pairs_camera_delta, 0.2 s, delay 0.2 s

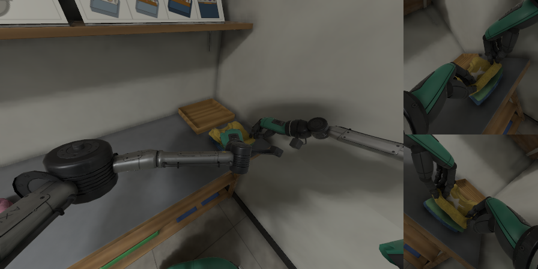R 236 10 598, -28 50 82, -64 -73 23, 0, tips 15 47 123, 23 59 127, 5 44 123, -12 47 121, -28 49 109. L 135 47 557, 13 43 89, 2 90 -43, 2, tips 17 -42 125, 24 -59 127, 4 -60 125, -12 -51 120, -27 -54 109. Base. Head -9 34. Camera 1283, 2 -74 -68

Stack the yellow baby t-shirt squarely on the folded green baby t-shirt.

R: position x=+0 y=+2 z=+3 rotation rx=+0.0 ry=-0.3 rz=+0.4 thumb thumb_x=+4 thumb_y=+26 thumb_z=-15 index index_x=-3 index_y=-23 index_z=-10 middle middle_x=+0 middle_y=-3 middle_z=-2 ring ring_x=-1 ring_y=+2 ring_z=+1 little little_x=+0 little_y=+1 little_z=+0 | L: position x=+0 y=+2 z=+3 rotation rx=+0.5 ry=+0.0 rz=+0.0 grip=-2 thumb thumb_x=+2 thumb_y=-32 thumb_z=-18 index index_x=-4 index_y=+22 index_z=-9 middle middle_x=+0 middle_y=+8 middle_z=-3 ring ring_x=+0 ring_y=-1 ring_z=+0 little little_x=+0 little_y=-1 little_z=+0 | base forward=+0 left=+0 turn_left=+0.0 | head pan=-0.1 tilt=+0.0
